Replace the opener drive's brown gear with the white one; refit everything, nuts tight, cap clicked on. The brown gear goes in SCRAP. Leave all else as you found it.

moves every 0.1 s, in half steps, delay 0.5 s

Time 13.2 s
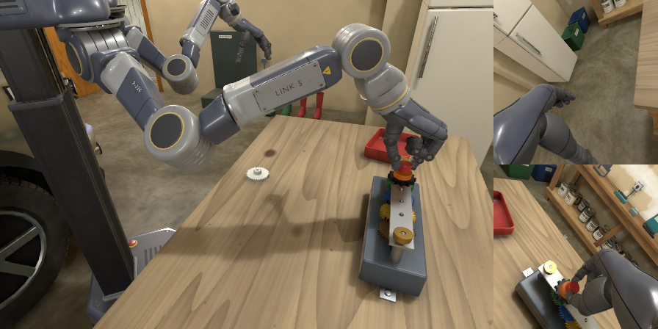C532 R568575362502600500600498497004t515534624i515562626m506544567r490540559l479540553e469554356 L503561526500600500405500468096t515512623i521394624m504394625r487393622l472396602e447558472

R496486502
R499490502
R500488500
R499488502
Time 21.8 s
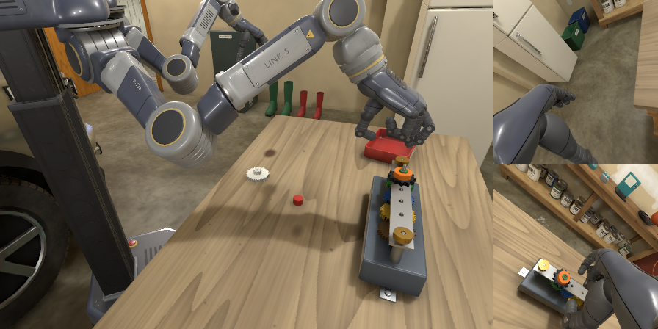C532 R562566364499600501591501460027t516519607i516577610m506543573r490540566l479539559e470553357 L503561526500600500405500468096t515512623i521394624m504394625r487393622l472396602e447558472

R497532500t500499500i500500501m500501500
R497520503t500502500i500498500m500500501l500500501
R496508502i500497499m500499500l501500500
R496504502t501503500i501496500m500499500
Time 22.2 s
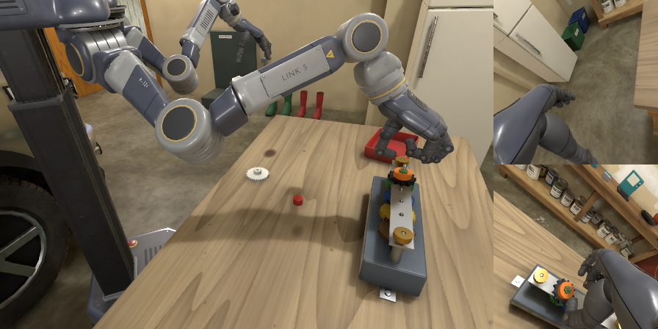C532 R568575361499600501591501459023t516520606i516574607m506543574r490540566l479539559e473553360 L503561526500600500405500468096t515512623i521394624m504394625r487393622l472396602e447558472

Rt500501500i500499500m500500499
R499500502t501503499i501497499m500501498r500500498l500500499
Rt500503500i500495500m500501500r500499500l500500501
Rt501504500m500500501l500500501
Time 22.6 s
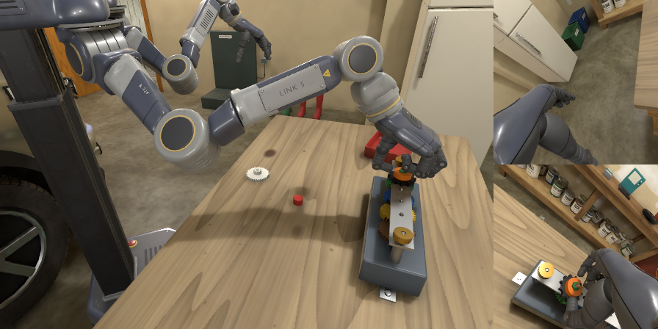C532 R568582361500600500591500459022t516521606i517572608m506544575r490541566l478539559e471557360 L503561526500600500405500468096t515512623i521394624m504394625r487393622l472396602e447558472

Rt500501501i499501501r500500501
R496498502t500501499i500499499m500499500l500500499
Rt500503498i501497498m500500497r500500498l500500497
Rt500505498i501494497r500500497
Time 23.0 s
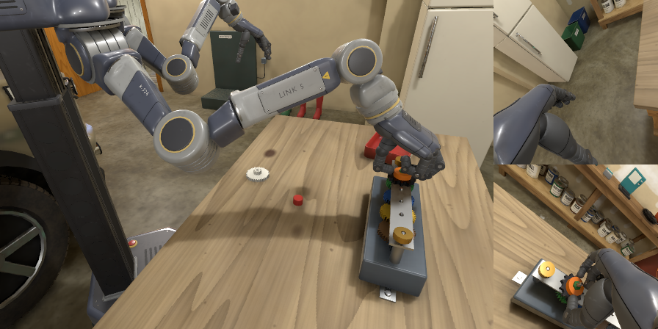C532 R568582361500600500591500459017t517524606i517569607m506544573r490541565l479539559e471558360 L503561526500600500405500468096t515512623i521394624m504394625r487393622l472396602e447558472

Ri501495498m500500497l501500497
Rt501505499i501494498m500500497r500500497l501501498
Rt501506499m500500497r500500497l501501498
Rm500500497l500500498
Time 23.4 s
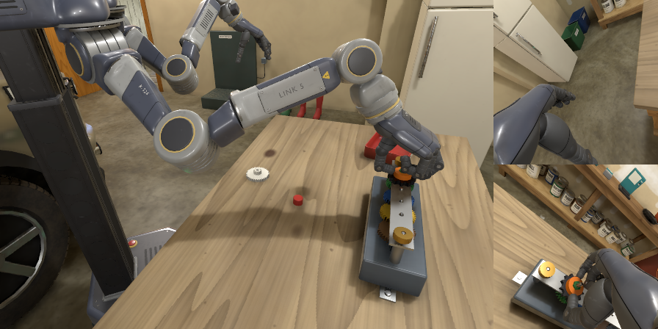C532 R568582361500600500591500459015t517525606i517568608m506543574r490540566l479539559e471558360 L503561526500600500405500468096t515512623i521394624m504394625r487393622l472396602e447558472

Rm500500497r500500497l500500498
R499496502
R499486502i501494498m500500497r500501497l500501498
R496474502
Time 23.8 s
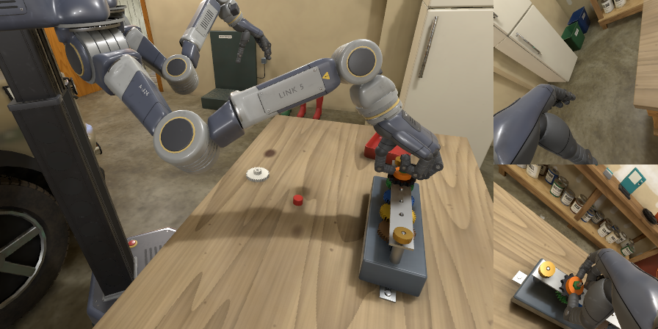C532 R568582361500600500591500459014t517526606i518566607m506543570r490540562l479540556e471558360 L503561526500600500405500468096t515512623i521394624m504394625r487393622l472396602e447558472

R496464502
R495458503m500501498r499501498l500501498e507476495
R484454512e502478491
R466460524
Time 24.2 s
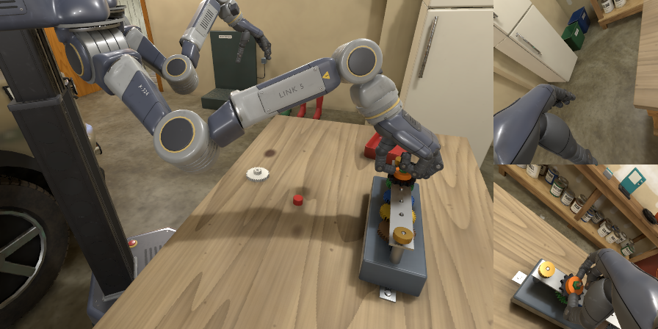C532 R568582361500600500591501459014t517527607i518566607m506543566r491540559l479540554e471558360 L503561526500600500405500468096t515512623i521394624m504394625r487393622l472396602e447558472

R445492539m500501499r500502499
R427524550
R420542555
R419544557e455556500
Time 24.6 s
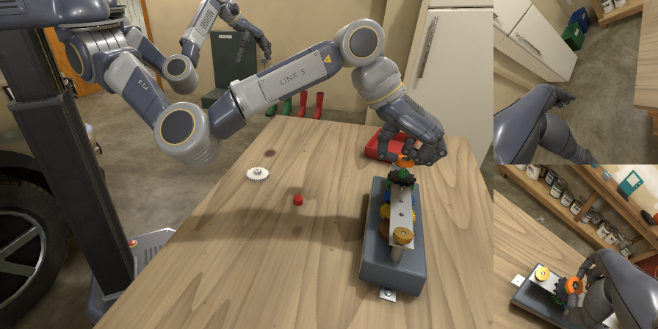C532 R567574362500600500591500459014t517527607i518566607m506544564r490541557l478541552e472554360 L503561527500600500405500468096t515512623i521394624m504394625r487393622l472396602e447558472

R419544560e455552503
R420544558e457552507
R420546558e456552514
R423550555e455552519
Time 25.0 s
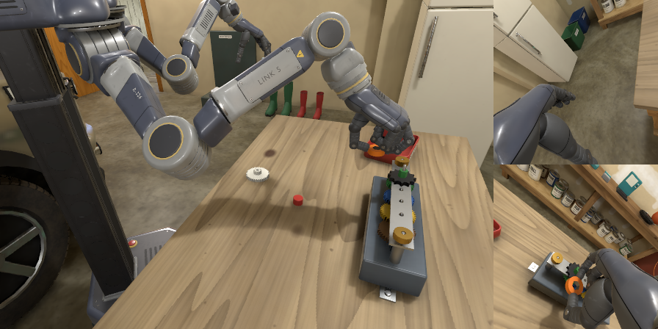C532 R555575371500600500591500459014t517527607i518566607m506545563r490543556l478542551e467559357 L503561526500600500405500468096t515512623i521394624m504394625r487393622l472396602e447558472

R432562547e448554523
R446576538e444554528
R468574525e451544526
R485566511e460532521
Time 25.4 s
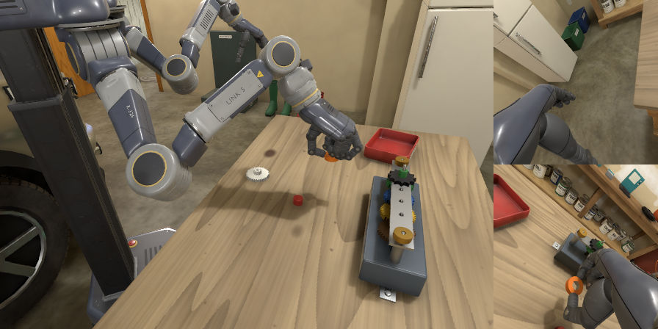C532 R538585383500600500591500459014t517527607i518566607m506545563r490543556l478542551e456571358 L503561526500600500405500468096t515512623i521394624m504394625r487393622l472396602e447558472

R495546503
R496524502
R497508500
hold
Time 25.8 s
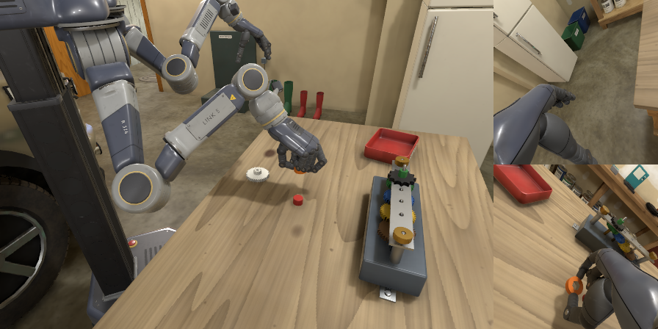C532 R525599392500600500591500459014t517527607i518566607m506545563r490543556l478542551e444583363 L503561526500600500405500468096t515512623i521394624m504394625r487393622l472396602e446558472

hold
R499498502t500504498i501495499
Rt500501500i500498500
Rt500499500i500501500
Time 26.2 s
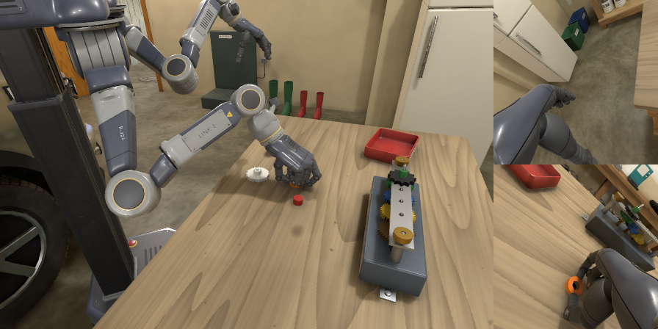C532 R524608393500600500591500459014t517527607i518566607m506545563r490543556l478542551e438588366 L503561526500600500405500468096t515512623i521394624m504394625r487393622l472396602e447558472

Rt500497500i500502499
Rt500496500i500503499
Rt499495500i499504500
Rt499493500i499507500m500499505r500498504l500498504
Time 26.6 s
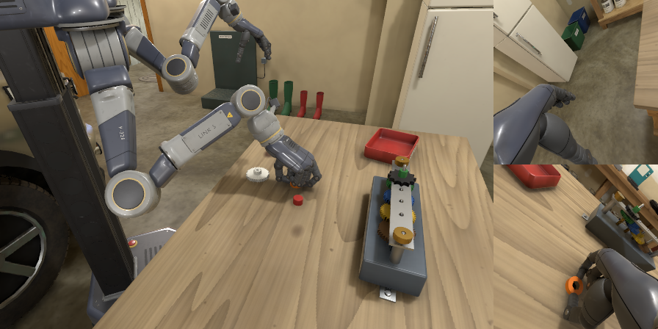C532 R524608393500600500591500459014t517527606i518567607m506545563r490543556l478542551e438588366 L503561526500600500405500468096t515512623i521394624m504394625r487393622l472396602e446558472

Rm500498507r500499504l500499503
Rm500499508r500498507l501498506
Rm500500506
Rm500500505r500500504l500500503
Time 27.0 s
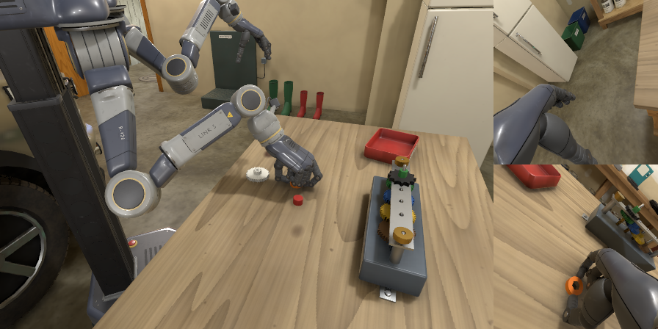C532 R524608393500600500591500459019t517523607i517569607m506545563r490543556l478542551e438588366 L503561526500600500405500468096t515512623i521394624m504394625r487393622l472396602e446558472

Ri500501501r500500502l500500502
R497494500r500500502l500500502
R497480500
R497466503r500500502
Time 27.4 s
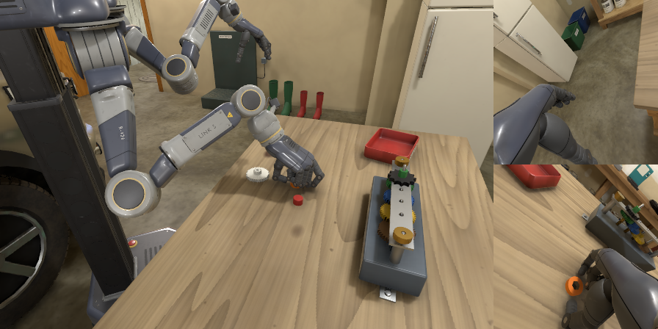C532 R524608393500600500591500459028t516517607i516576607m506544570r490541561l479540555e438588366 L503561526500600500405500468096t515512623i521394624m504394625r487393622l472396602e446558472

R497460503
R499464502
R497478500
hold
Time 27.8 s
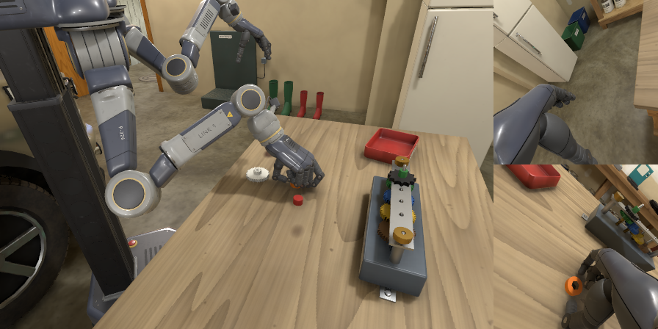C532 R524607393500600500591500459028t516517607i516576608m506543574r490541565l478539559e438588366 L503561526500600500405500468096t515512623i521394624m504394625r487393622l472396602e446558472

hold
R499498502
hold
Rt501499504i499503505
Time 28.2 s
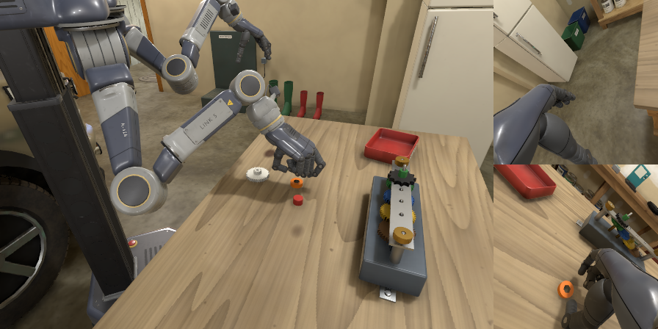C532 R524600393500600500591500459028t516517607i516577608m506543574r490541566l478539559e442586365 L503561526500600500405500468096t515512623i521394624m504394625r487393622l472396602e446558472

Rt502492512i498512513
Rt501482517i498522516
Rt499475512i500524510
Rt500479505
Rt498489500i501506499
Rt498495499
hold
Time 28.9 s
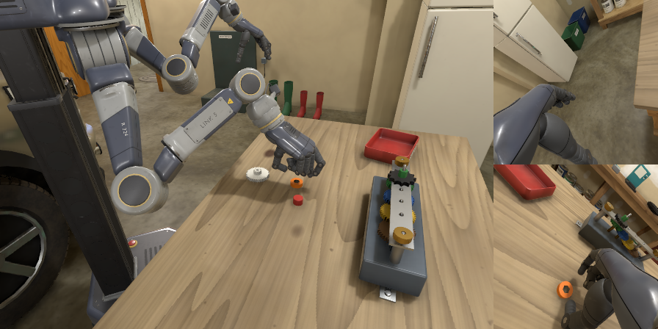C532 R524600393500600500591500459033t517515611i515581614m506543574r490541566l478539559e443585364 L503561526500600500405500468096t515512623i521394624m504394625r487393622l472396602e446558472

hold
hold
hold
R497482500
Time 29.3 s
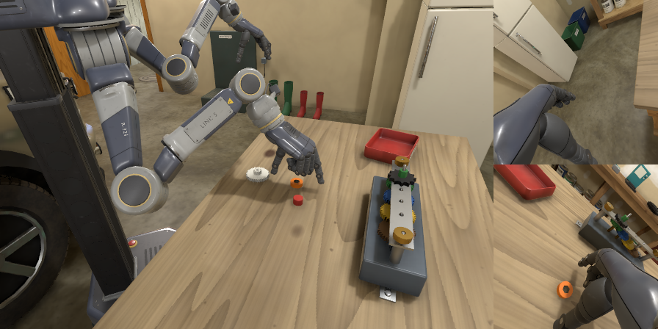C532 R524600393500600500591500459070t517489624i515605624m506543574r490541566l479539559e443585364 L503561526500600500405500468096t515512623i521394624m504394625r487393622l472396602e446558472

R497464500e523480486
R504438498e540464479
R514418491t500509502i500490502e554452478
R531414477500496500500t500516502i500482502e555444476
R550424464500490500500t500515501i500483501
R566440454498486499500t500511500i500488500
